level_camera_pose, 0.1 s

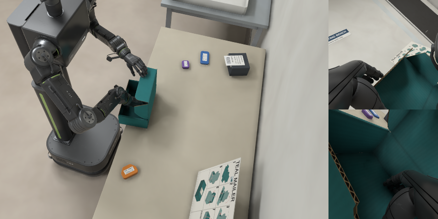R -65 1560 1002, 2 100 0, 97 -2 23, 81, tips 13 -7 103, 18 88 105, 3 90 105, -11 90 102, -24 88 86. L -57 1360 1074, 46 74 -49, -50 67 55, 81, tips 12 11 103, 16 -86 105, 4 -90 106, -11 -90 102, -23 -87 86. Base. Camera 2373, 5 84 54, 100 -6 0
R484890500502600500597498523081t500500500i500500500m500500500r500500500l500500500 L486840518546574451450567555081t500500500i500500500m500500500r500500500l500500500 B500500500

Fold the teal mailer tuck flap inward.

R483893500498600500597502522069t500502500i500501500m500491503r500501500 L488833519542574447454567558081i500497499m500501500r501501499l500498500
